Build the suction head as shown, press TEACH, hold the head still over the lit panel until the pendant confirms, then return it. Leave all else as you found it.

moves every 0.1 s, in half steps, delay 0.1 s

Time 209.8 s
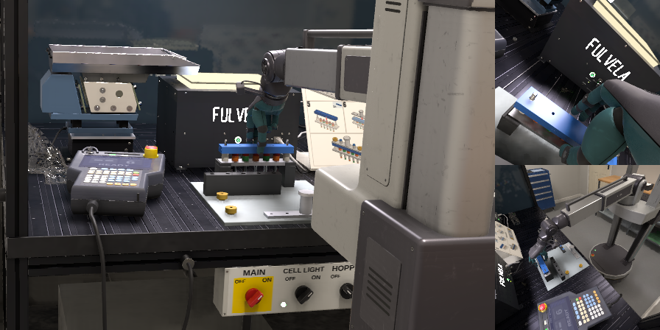C514 R510607722500600500476500597045t515517622i524578624m506577623r492530574l483531565e529554673

Rr499501503l500502504
hold
Rl500500502
hold
Rl500500501
R502492500
R502474500
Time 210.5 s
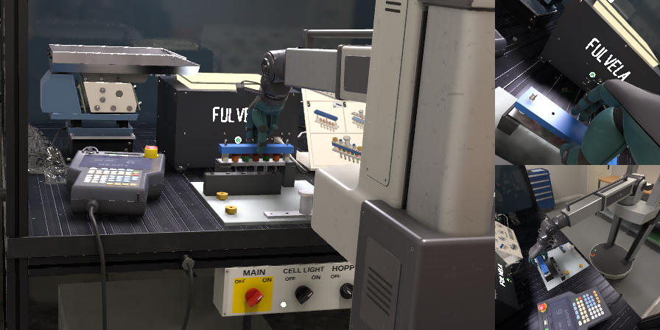C514 R510607722500600500476500597044t515518621i524577623m506577623r491531578l482532570e529554673

R500464500
R500466500
R502476500
hold
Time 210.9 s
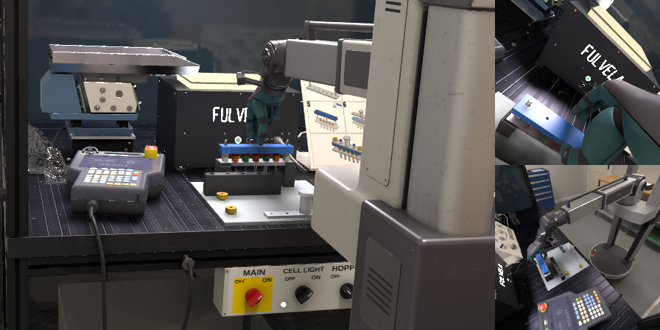C514 R510601722500600500476500597044t515518621i524577623m506577623r491531578l482532570e529549673

hold
R500500502
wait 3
Rt500497501i499504500m500497499
Rt500489502i497513499m499487496
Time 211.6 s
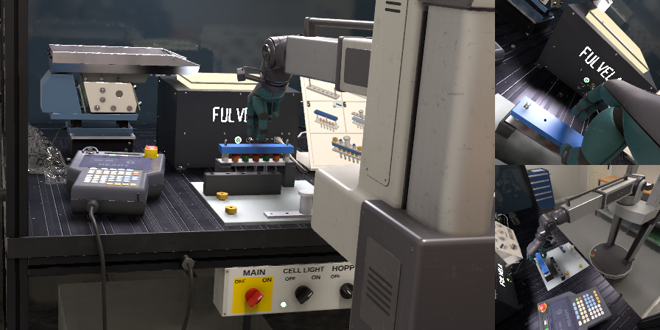C514 R510600722500600500476500597044t515518621i524577623m506577623r491531578l482532570e529547673

Rt500480502i495521498m499469480
Rt501478500i495522496m500466470
Rt501482498i495514496m502477475
Rt500490498m501490486
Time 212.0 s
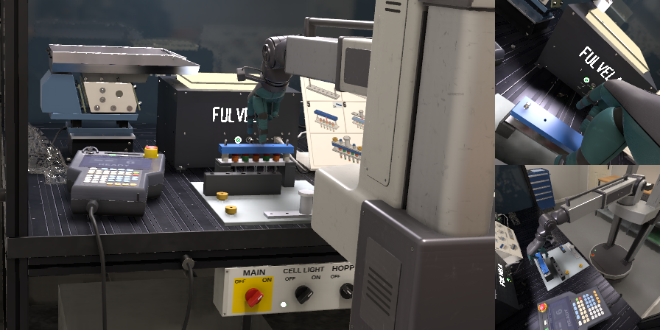C514 R510600722500600500476500597058t515500624i519597621m505548606r491531578l482532570e529547673

Rt500496499i498502499m500495492
Rm500497494
R502500498t500503500i499499501
R510502480501502496500t500506500i500495502
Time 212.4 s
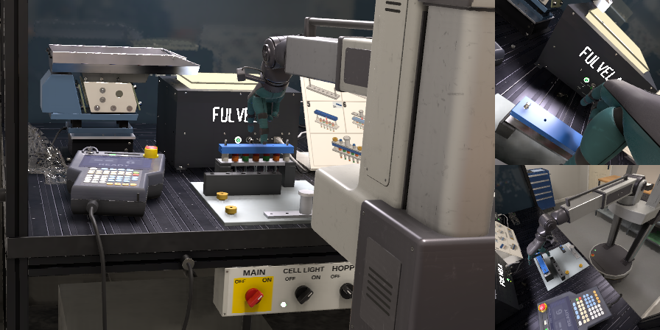C514 R510600722500600500476500597065t515490622i516603618m506537589r491531578l482532570e529547673

R520506459502506492500t500509500i500492502
R529510434500508488500t500510500i500491502
R536514419501510486500t500511500i500491502
R540516412501510484500t500511500i500495501
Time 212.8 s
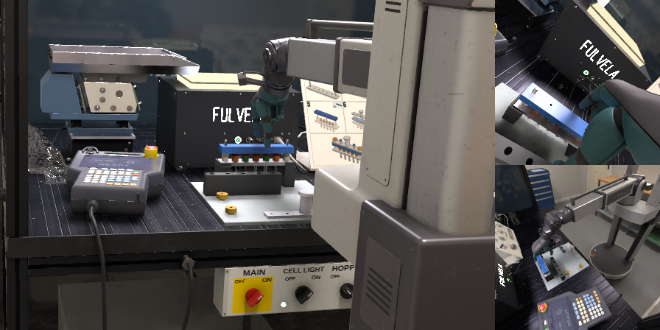C514 R514601714505600501479500598052t515499622i516596621m506536587r491531578l482532570e530548664

R540516410501510484500t500511500i500496501
R540514410501512482500t500508500i500495501
R540516410501512482500t500506500i500492501
R540516410500512482500t500504500i500490501
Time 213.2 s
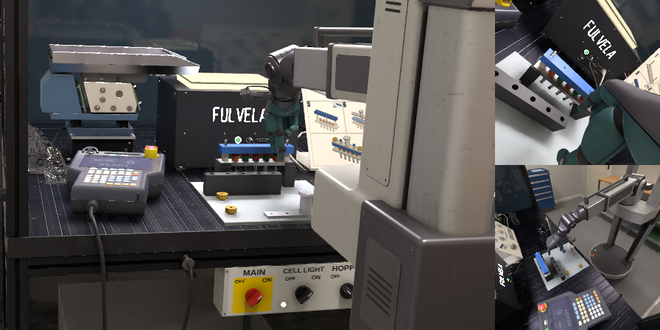C514 R522604695516599502487500599036t515512622i516589622m506536587r491531578l482532570e532551645

R540516410499510484500t500504500i500490500
R539514414501510484500t500504500i499493500
R536514419501510484500t500496500
R528512438500508488500t500504499i500490500m500499497r500499498l501500499
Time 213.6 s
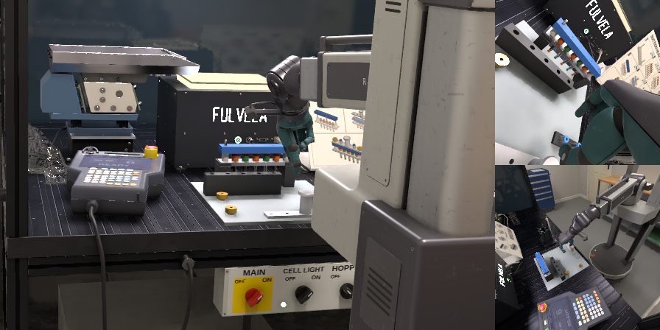C514 R531607676528596502494500600025t515517622i516578623m506536587r491531578l482532570e533554626

R518508461500506492500t500497500i500499500m500500499r501500500l501500501
R510506482t500502500
Rt500498500i500503500m500501501
Rt500503500i500502500
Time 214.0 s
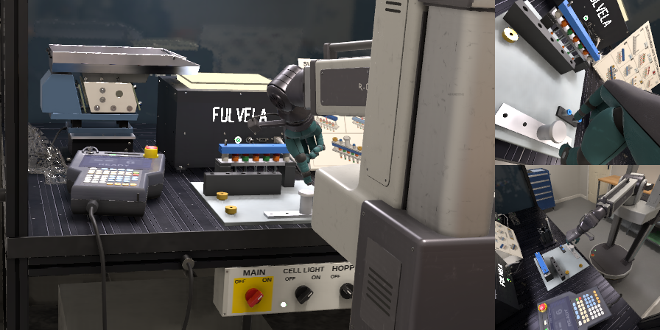C514 R535608666534594501499499600023t515516622i515574623m506536586r492531578l482532570e534556617

Rm500500501r499500500
R502502502
R504518503498500500500
R506536503
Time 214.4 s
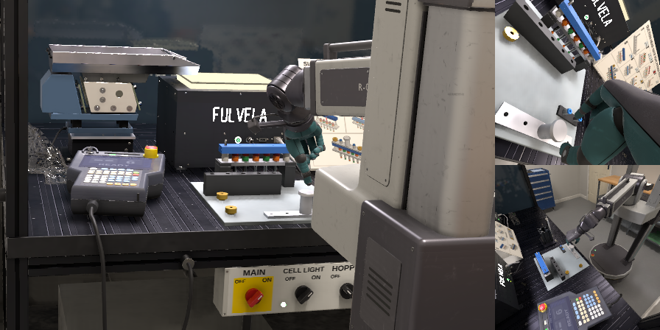C514 R535609666534594501499500600022t515519622i515576623m506536587r491531579l482532570e534556617

R504544503
R504542503
R502530502
R502520502
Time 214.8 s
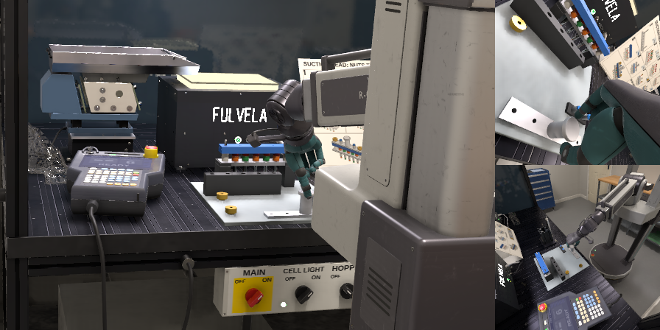C514 R536617666534594500499500600022t515519622i515576623m506536587r491531579l482532570e534562618

R500510502
hold
hold
Rt500501500i500499500
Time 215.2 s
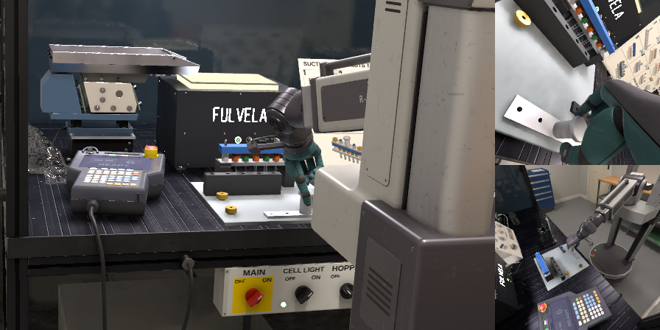C514 R536620666534594500499500600022t515519622i515576623m506536587r491531579l482532570e534564618

Rt500504500i500496500
hold
Rt500504500i500496500
Rt500504500i500496500
Rt500504500i500496500
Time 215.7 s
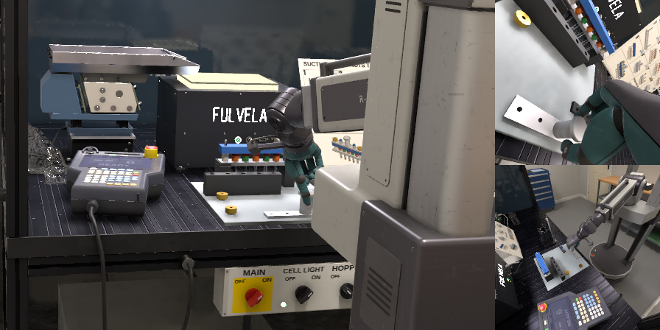C514 R536620666534594500499500600016t515523622i515572623m506536587r491531579l482532570e534564618

Rt500504500i500501500
Rt500504500
Rt500505500
Rt500505500
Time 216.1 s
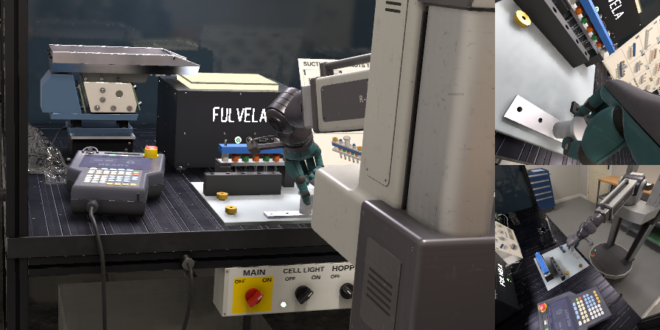C514 R536620666534594500499500600012t516527622i515572623m506536587r491531579l482532570e534564618

Rt499503499i500491499m500500499r500500499
Rt500507497i501485498m500499496r500499496l501500498
Ri501487498m500498496l502499496
Rt500509497m500498496r500499496
Rt501511497i501493499m500498496r500499496l502499496
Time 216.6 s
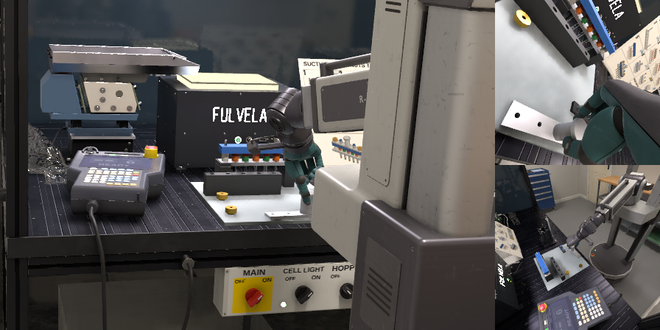C514 R536620666534594500499500600009t515527622i515566623m506535584r491531576l482531568e534564618

Rm500498496r500499496l501499496
Rt501511497m500499496r500499496l501499496
R502496502i501491499m500499496r500499496l501500496
R501476504t501511497i501490498m500499496r500499496
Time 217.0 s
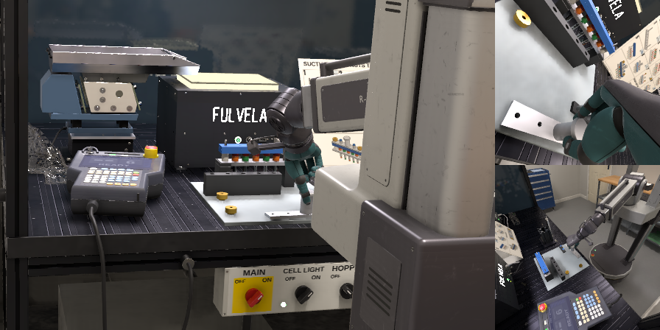C514 R536620666534594500499500600007t515528622i515567623m506533580r491530573l483530563e534564618

R498454512m501499496r500499496l501500498
R485444534t501512496m501499496r500499496l500500498
R474444560500502498500t501513496i501490498m500499496r500499496
R464450579500504498500t501515495i501489498m500500496r500500496l500501499
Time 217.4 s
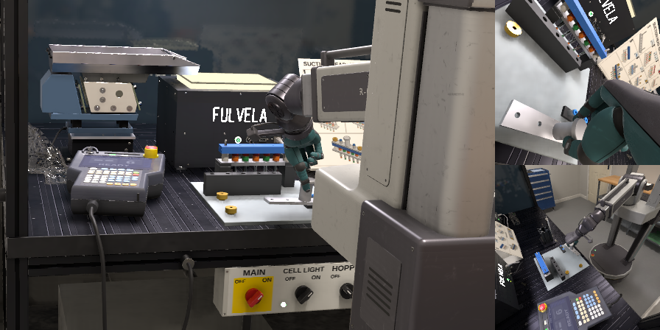C514 R534612669534594500499500600006t515528622i515566623m507532575r492528569l484530559e533558620

R461458586500504500500t502516495i502487498l500501499
R460464588500504500500t502518494i503484497m500501498r500500497
R462464590500504500500r500500497
R460464590502504500500t502518494i502485496m500500499
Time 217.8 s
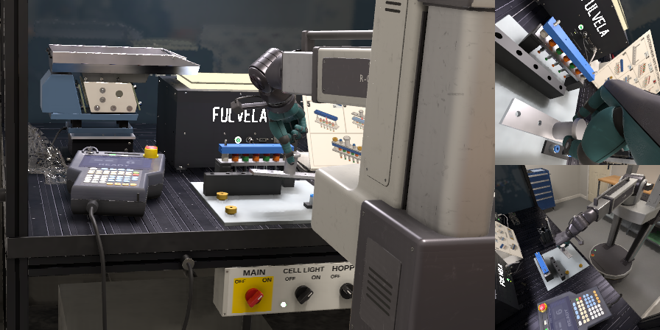C514 R526603686535594498502501600004t516529621i516564623m507532571r492528566l483531557e524551638

R460466588t500511497i501487495l501500500
R460466588502504500500t500510498r500501498
R470472572t498491504i500501500m499504517r499503513l499502514
R485486538t499494504i500500501
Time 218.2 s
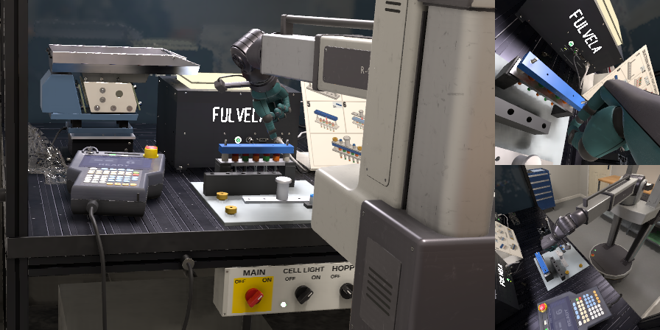C514 R518595705535594498505501600000t516543618i517553620m507532570r492528565l483531556e514545657

Rt499498503
Ri500501500r500501503
Rt500505500i500499500
R502500500t500503500
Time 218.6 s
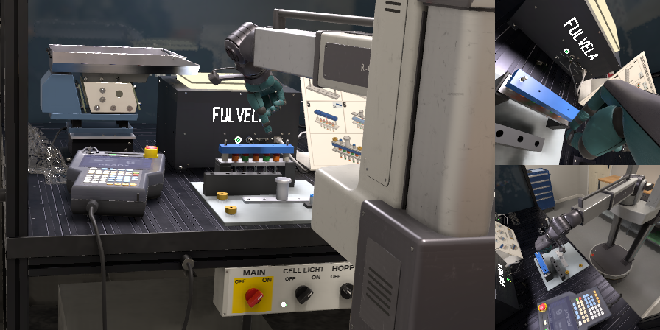C514 R515593710535594498505500600000t515539622i517554620m506536586r491531578l482532570e512544661

Rt500502499i500498500
Rt499495499i499505501
Rt499485500i498516503
Rt500480500i498522503
Rt500484500
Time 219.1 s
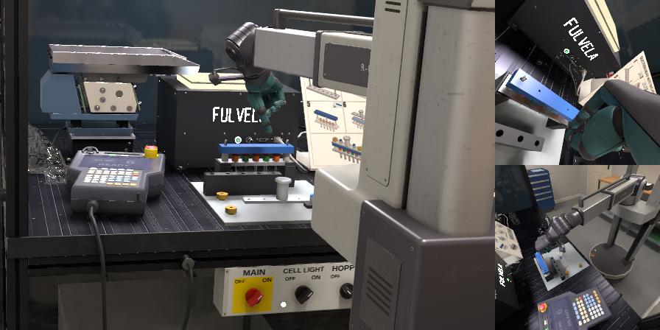C514 R515593710535594498505500600000t515535622i516559622m506537587r491531578l482533570e512544661

hold
hold
hold
hold
